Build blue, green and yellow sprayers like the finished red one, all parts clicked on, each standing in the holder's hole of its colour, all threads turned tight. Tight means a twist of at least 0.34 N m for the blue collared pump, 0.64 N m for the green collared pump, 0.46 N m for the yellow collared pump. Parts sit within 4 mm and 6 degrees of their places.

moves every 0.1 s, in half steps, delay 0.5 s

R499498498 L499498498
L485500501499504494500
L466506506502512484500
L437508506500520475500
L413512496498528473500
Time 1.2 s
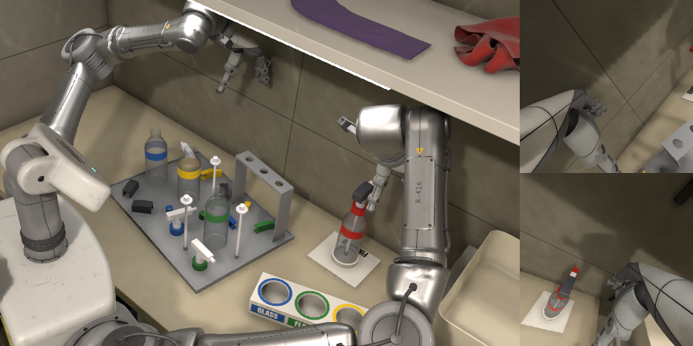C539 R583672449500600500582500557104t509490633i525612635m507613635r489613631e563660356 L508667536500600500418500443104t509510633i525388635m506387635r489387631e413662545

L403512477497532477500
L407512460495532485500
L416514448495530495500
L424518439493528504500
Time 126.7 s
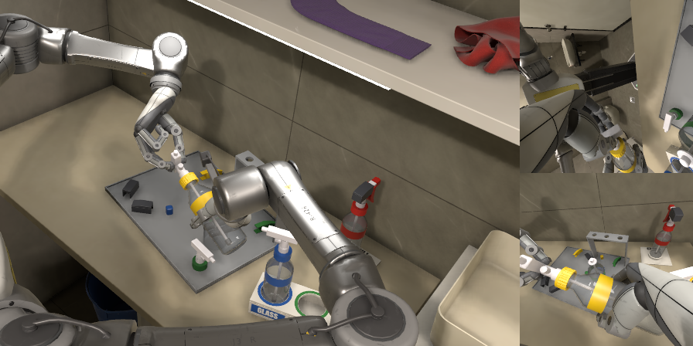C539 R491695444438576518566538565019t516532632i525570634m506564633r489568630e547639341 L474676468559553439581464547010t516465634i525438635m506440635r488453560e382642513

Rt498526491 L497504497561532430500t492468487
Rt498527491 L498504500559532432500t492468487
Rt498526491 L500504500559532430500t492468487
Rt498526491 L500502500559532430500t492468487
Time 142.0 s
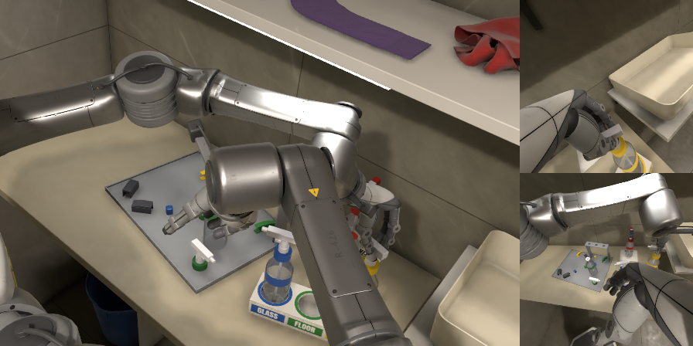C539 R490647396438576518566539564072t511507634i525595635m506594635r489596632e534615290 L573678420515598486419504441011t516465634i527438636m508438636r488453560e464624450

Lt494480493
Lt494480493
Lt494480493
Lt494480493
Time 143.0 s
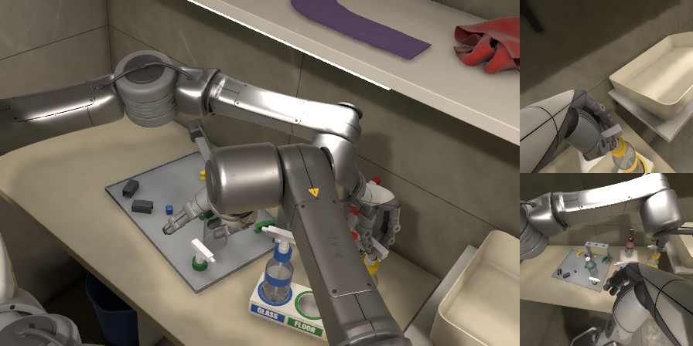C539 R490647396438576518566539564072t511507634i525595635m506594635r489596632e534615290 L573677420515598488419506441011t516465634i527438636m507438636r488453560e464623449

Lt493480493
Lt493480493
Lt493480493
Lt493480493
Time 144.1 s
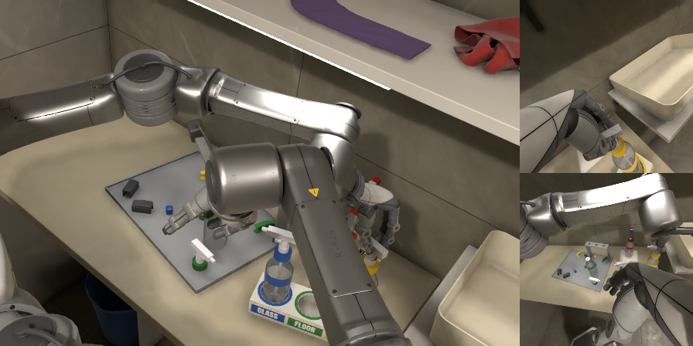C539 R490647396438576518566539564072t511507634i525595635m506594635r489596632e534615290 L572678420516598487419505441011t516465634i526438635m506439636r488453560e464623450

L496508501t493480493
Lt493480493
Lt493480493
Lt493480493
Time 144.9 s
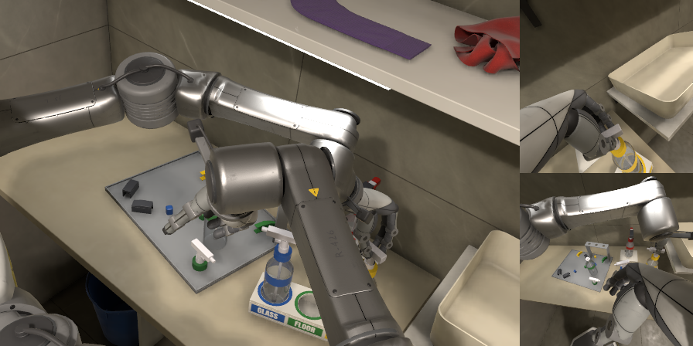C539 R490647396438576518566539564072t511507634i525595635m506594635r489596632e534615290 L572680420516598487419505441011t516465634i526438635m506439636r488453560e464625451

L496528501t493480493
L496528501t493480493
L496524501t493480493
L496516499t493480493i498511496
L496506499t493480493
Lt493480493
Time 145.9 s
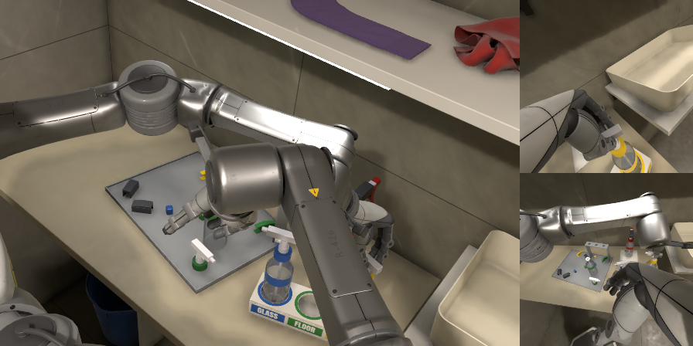C539 R490647396438576518566539564072t511507634i525595635m506594635r489596632e534615290 L573689420516598486419505441011t516465634i526438635m506439635r488453560e465629451

Lt500501500i500499500m500499500
L496500499
Li500499500m500499500
Lt500501500i500499500m500499500
Lt499503500i500496500m500496500
Lt499508500i499490500m500489500r500502504
Lt499508500r500501505
Lt499504500r501501506
Lt500500501r501501506
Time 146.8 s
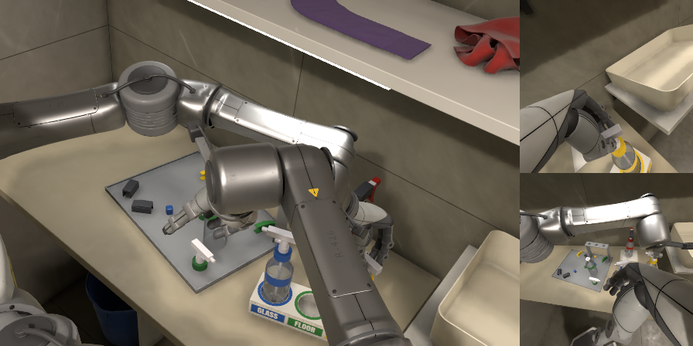C539 R490647396438576518566539564072t511507634i525595635m506594635r489596632e534615290 L572689420516598487419505441014t516467634i526436635m507437636r488453560e465629451

Lt500498500r500501505
L496490501r500502504
L493468503
L492450506498500500500t500502500i500498500m500498500r500501502
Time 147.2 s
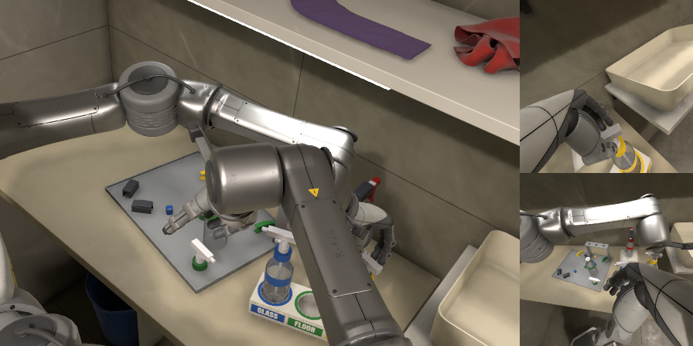C539 R490647396438576518566539564072t511507634i525595635m506594635r489596632e534615290 L572689420516598487419505441031t514474634i526427635m507427636r488454564e465629451

L494444515494502499500i500497500r500500501
L496452528486500499500
L492472545467490501500i500499500
L482494559454476504500
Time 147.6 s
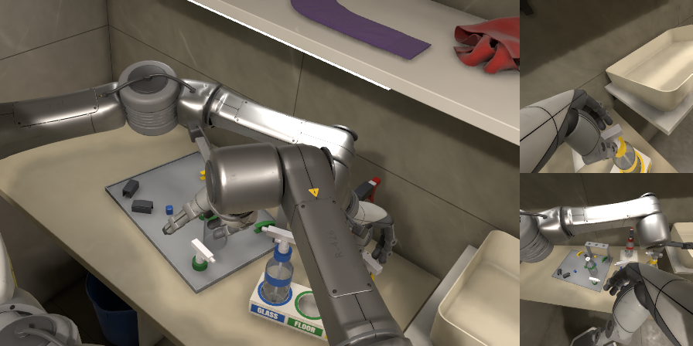C539 R490647396438576518566539564072t511507634i525595635m506594635r489596632e534615290 L572688420516598487419505441031t515473634i525426635m507426636r489456570e465629451

L471512561451462509500
L462520551452454513500
L456526541457448517500
L450528538463444520500
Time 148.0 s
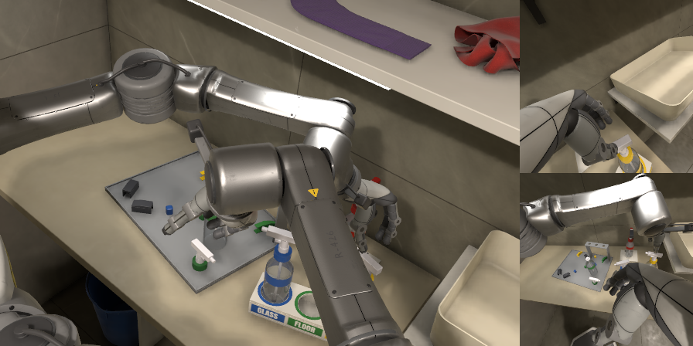C539 R490647395438576518566539564072t511507634i525595635m506594635r489596632e534615290 L572677424517596479420501441035t514475634i525423635m507424636r489457571e463625454

L446532537466442521500
L444534536470442522500
L440534535474440523500
L437534531476438523500
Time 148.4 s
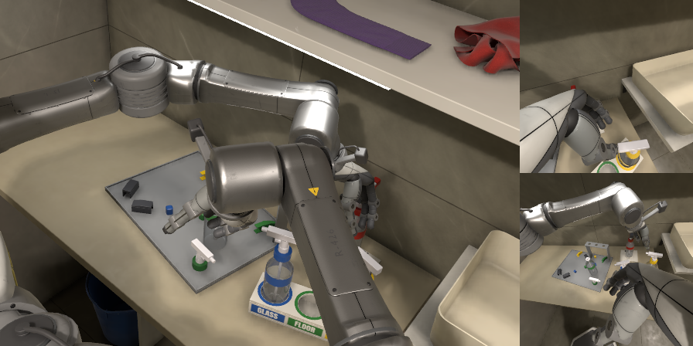C539 R490647396438576518566539564072t511507634i525595635m506594635r489596632e534615290 L566680435521585452440472425035t514475634i525423635m507424636r489457571e457630466

L434536528480436524500
L431536525482436525500
L429534523484436525500
L427534522486436525500
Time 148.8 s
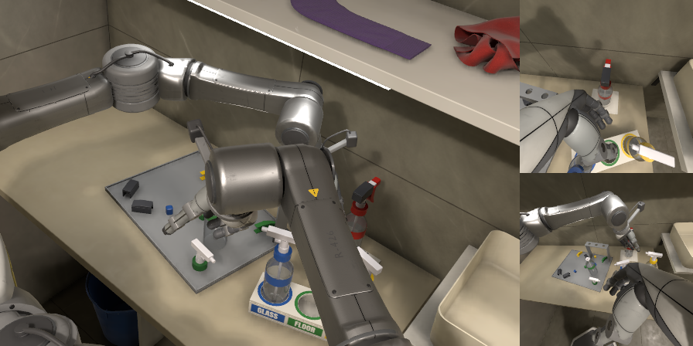C539 R490647396438576518566539564072t511507634i525595635m506594635r489596632e534615290 L556687442532576444481447417035t514475634i525423635m507424636r489457571e452633475

L426534520490436526500
L425534515492434527500
L423532513494434527500
L422530511494436527500
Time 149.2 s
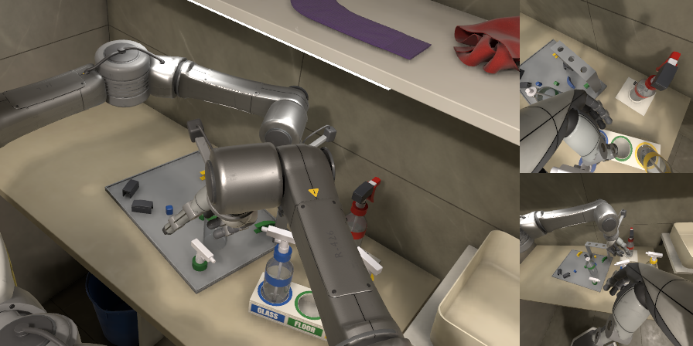C539 R490647395438576518566539564072t511507634i525595635m506594635r489596632e534615290 L543694448545574450528436429035t514475634i525423635m507424636r489457571e447635482

L422528507496436528500
L424526507497436530500
L425524503499436531500
L427524504499434531500
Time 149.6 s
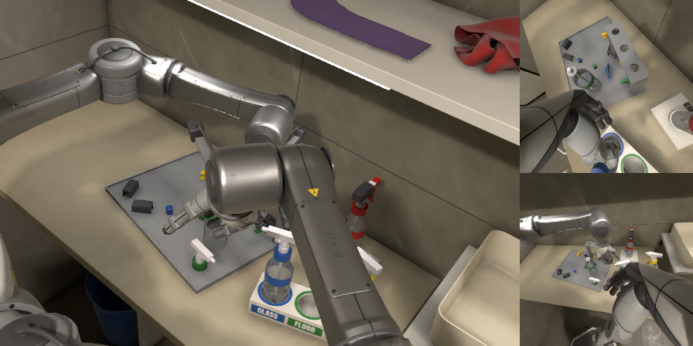C539 R490647396438576518566539564072t511507634i525595635m506594635r489596632e534615290 L528702453551580468568440458035t514475634i525423635m507424636r489457571e442637487

L430522502499436531500
L432522501499436531500
L437520498497438530500
L445518499497442530500
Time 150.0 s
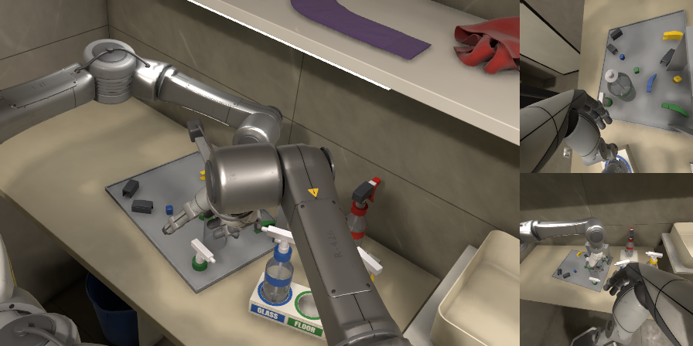C539 R490647396438576518566539564072t511507634i525595635m506594635r489596632e534615290 L512708456544589489589455498035t514475634i525423635m507424636r489457571e438640491

L459514501497454524500
L473510500498470516500
L486504499499486506500
L494500499500496502500
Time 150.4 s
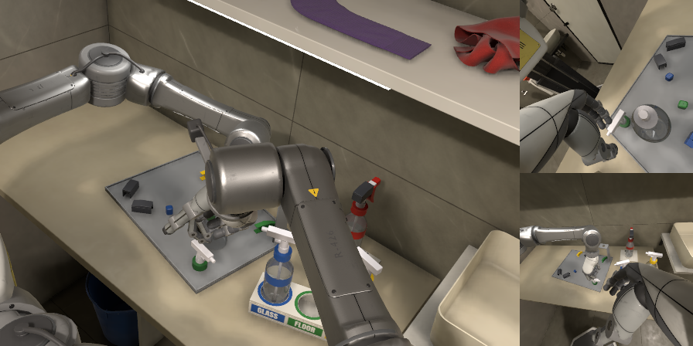C539 R490647396438576518566539564072t511507634i525595635m506594635r489596632e534615290 L497713457526597505588475541035t514475634i525423635m507424636r489457571e434644494

hold
hold
hold
L500514502499500498500
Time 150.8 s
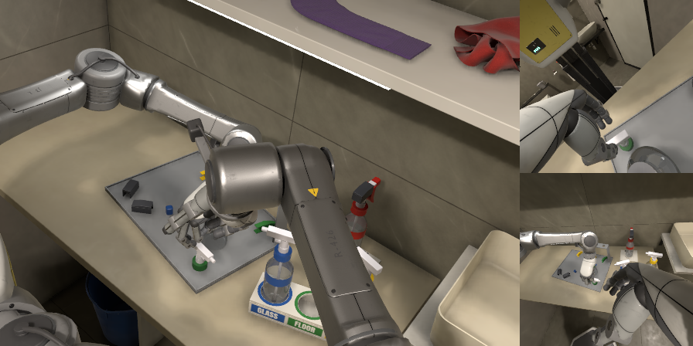C539 R490647396438576518566539564072t511507634i525595635m506594635r489596632e534615289 L490716457509599509575488565035t514475634i525423635m507424636r489457571e431649496

L501530502
L500538502
L500536500
L500532500
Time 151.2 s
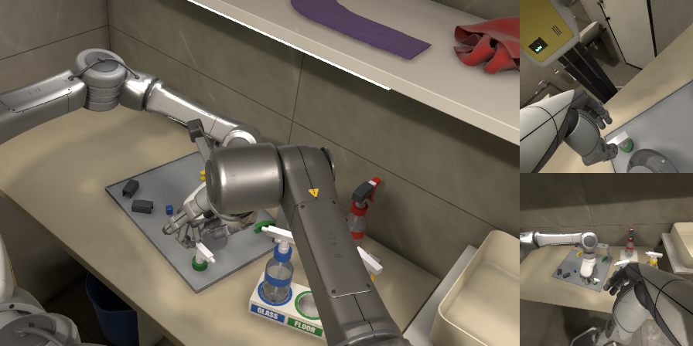C539 R490647396438576518566539564072t511507634i525595635m506594635r489596632e534615289 L489716457508599509574488566035t514475634i525423635m507424636r489457571e430649497

L498524501
L498512501
hold
hold
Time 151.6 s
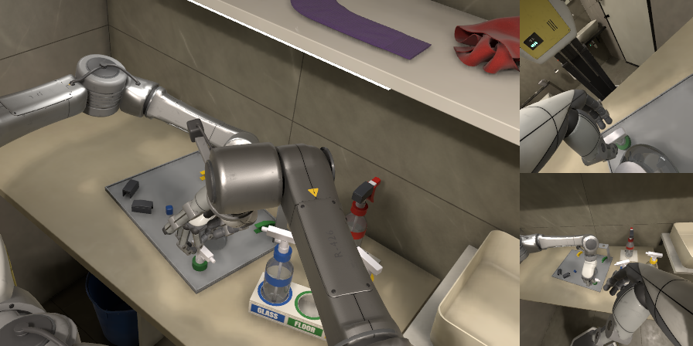C539 R490647396438576518566539564072t511507634i525595635m506594635r489596632e534615289 L490723457509599508574488566035t514475634i525423635m507424636r489457571e431652496

Lt500498500i500502500m500503500
Lt501495500i500505500m500506500
Li500505500
Lt501496500i500505500m500506499
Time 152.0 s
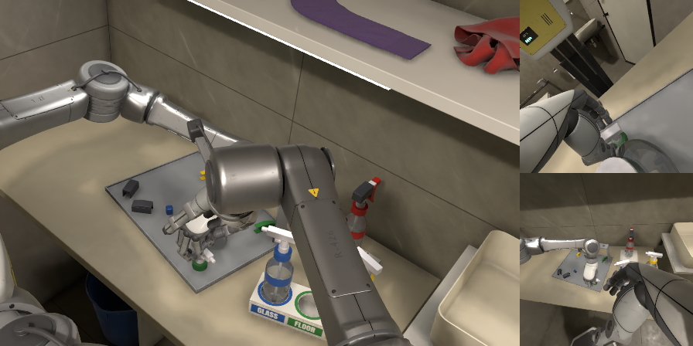C539 R490647396438576518566539564072t511507634i525595635m506594635r489596632e534615289 L490727457509599508574488566035t514475634i525423635m507424636r489457571e431655496

Lt501496500i500505500m500506499
Li500505500m500506500
Lt501497500i500505500
Lt501496500i500505500m500505500
Li500505500m500505500
Lt500501500i500506500m500503500
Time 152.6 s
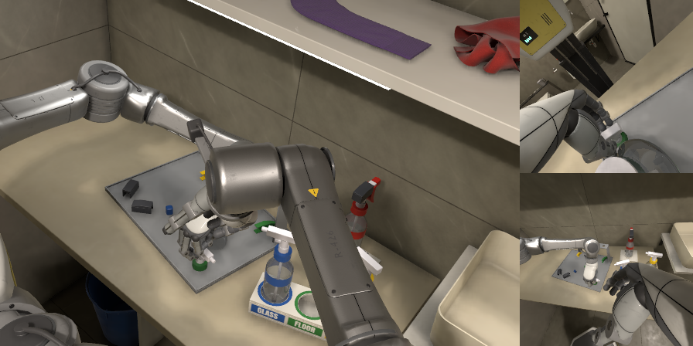C539 R490647396438576518566539564072t511507634i525595635m506594635r489596632e534615289 L490727457509599508574488566024t515470634i525429635m507430636r489456571e431655496

Lt500496499i500502499m500502499
Lt501486496i499504498m500505497r500500497
Lt502477493i498506497m499508496
Lt502478492i498509496m499509495r500500497
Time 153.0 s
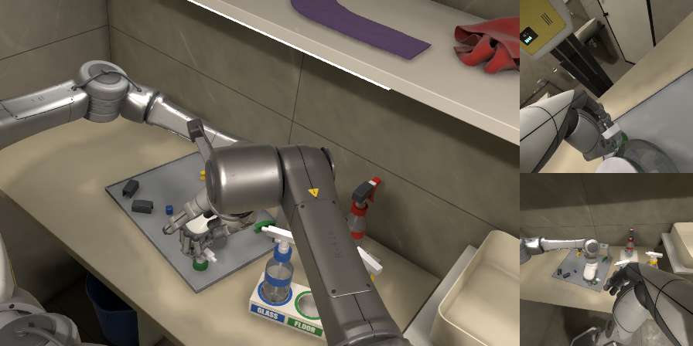C539 R490647396438576518566539564072t511507634i525595635m506594635r489596632e534615289 L490727457509599508574488566015t516467634i526435636m507436636r489457571e431655496

Lt502479493i498511496m499511495r500500497
Lt502480493r500500497
Lt502480493r500500497
Lt502480493r500499497
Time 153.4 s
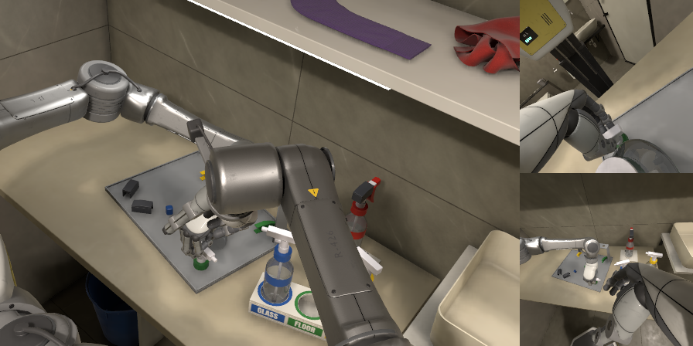C539 R490647396438576518566539564072t511507634i525595635m506594635r489596632e534615289 L490727457509599508574488566013t516466634i526437635m507438636r489456571e431655496

Lt502480493r500499497
L496496499t502480493r500499497
L496474499t502480493r500499497
L494448499499500498500t501480493
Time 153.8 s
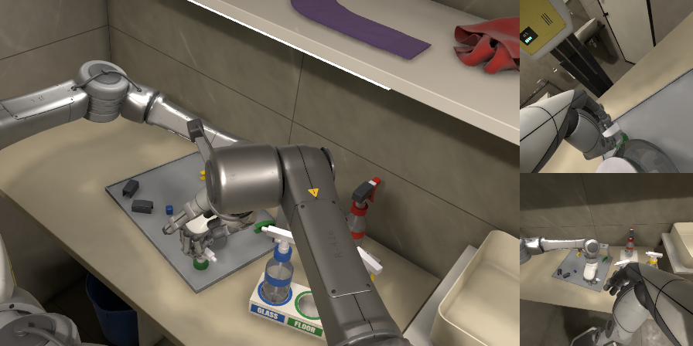C539 R490647396438576518566539564072t511507634i525595635m506594635r489596632e534615289 L490727457509599508574488566011t516464634i525437635m507438635r489456567e431655496

L486430499493496494500t501480493r500499498
L475420502488492489500t501480493r500499499
L462410514478476480500t501480493
L456404521467460474500t501480493r500499500
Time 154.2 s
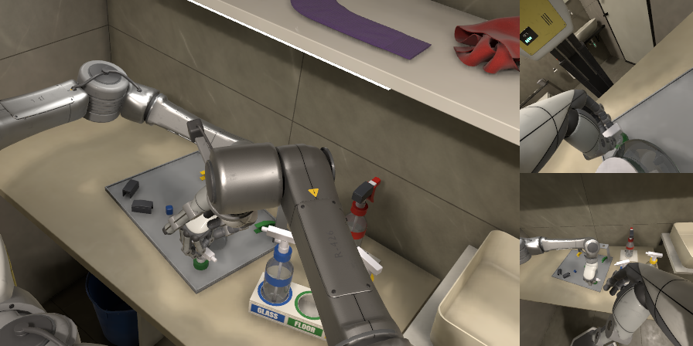C539 R490647396438576518566539564072t511507634i525595635m506594635r489596632e534615289 L490727457509599508574488566011t516464634i525437635m507438635r489455563e431655496

L461410528466446478500t501480493
L476418531468438488500t501480493e393490535
L495428530471432500500t501480493
L508434528473430508500t501480493
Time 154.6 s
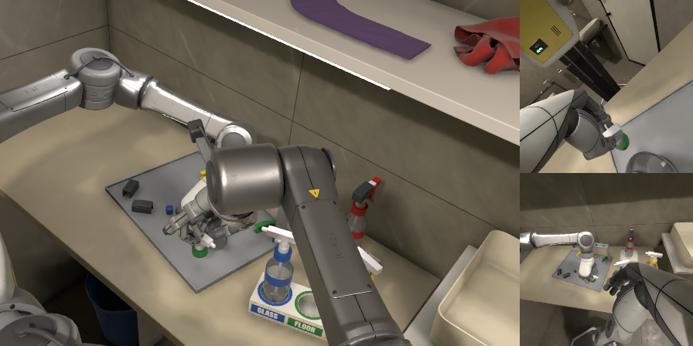C539 R490647395438576518566539564072t511507634i525595635m506594635r489596632e534615289 L488714457513599504572488569011t516464634i525437635m507438635r489454560e425649500

L518442527476432515500t501480493
L524450528481432520500t501480493
L531458528486432524500t501480493
L539464527492434527500t501480493
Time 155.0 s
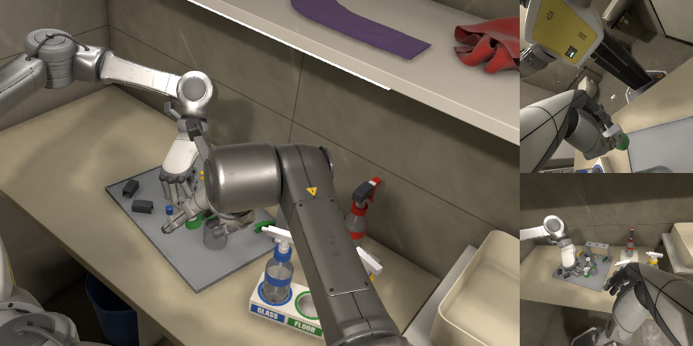C539 R489646396438576518566539564072t511507634i525595635m506594635r489596632e534615289 L482695462529595491541496591011t516464634i525437635m507438635r489453560e401646510

L547476525503438530500t501480493
L554488523515442532500t501480493
L547500519520456527500t501480493
L532506512520474519500t501480493
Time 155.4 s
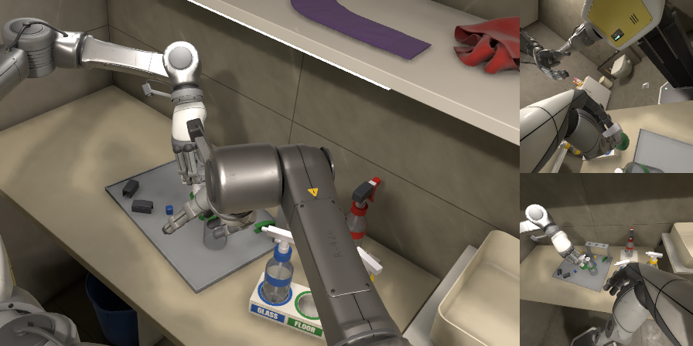C539 R490647396438576518566539564072t511507634i525595635m506594635r489596632e534615289 L485682468524596489491514599011t516464634i525437635m507438635r489453560e391642512

L515506506514488509500t500480493
Lt500480493
Lt500480493
L496498501t500480493
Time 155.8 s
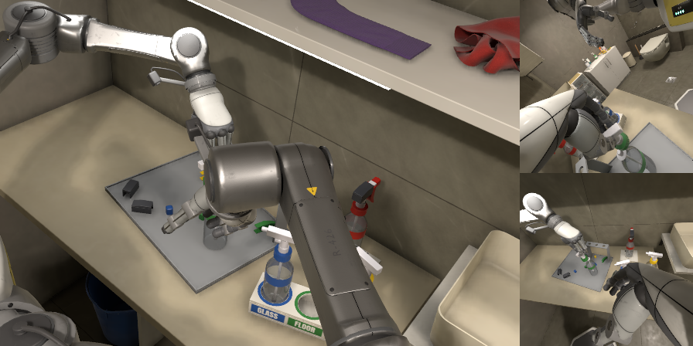C539 R490647396438576518566539564072t511507634i525595635m506594635r489596632e534615290 L494678474506600497446506584011t516464634i525437635m507438635r489453560e396631510

Lt500480493
Lt500480493
Lt500480493
Lt500480493
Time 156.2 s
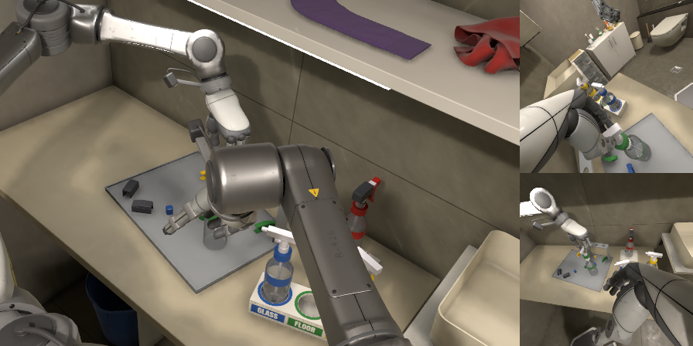C539 R490647396438576518566539564072t511507634i525595635m506594635r489596632e534615290 L499679476496600507435492576011t516464634i525437635m507438635r489453560e403625508

L497500497t500480493
Lt500480493
L499500498t500480493
Lt500480493
Lt500480493
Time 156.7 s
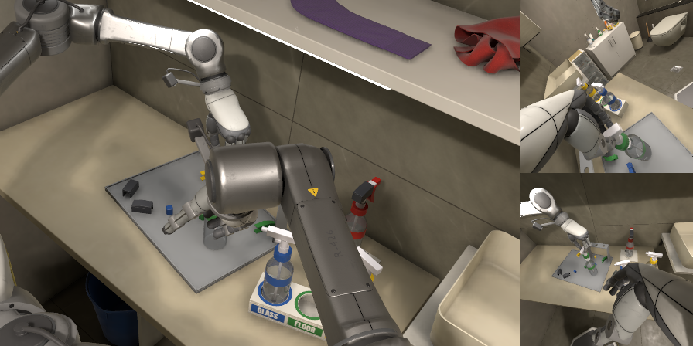C539 R490647396438576518566539564072t511507634i525595635m506594635r489596632e534615289 L499679476496600507436492576011t516464634i525437635m507438635r489453560e403625508

Lt500480493
L496502499t500480493
L497510497498500500500t500480493
L497518497t500480493i499510497
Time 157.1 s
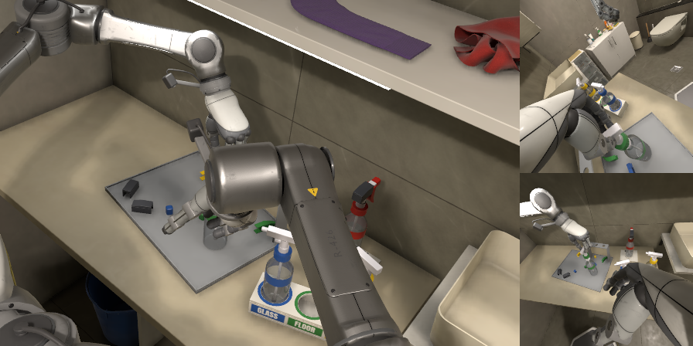C539 R490647396438576518566539564072t511507634i525595635m506594635r489596632e534615289 L499679476496600507436492576011t516464634i525437635m507438635r489453560e403626508

L498520500t499480493
L498518500t499480493
L496518499t499480493
L496518499t499480493
L498516500t499480493
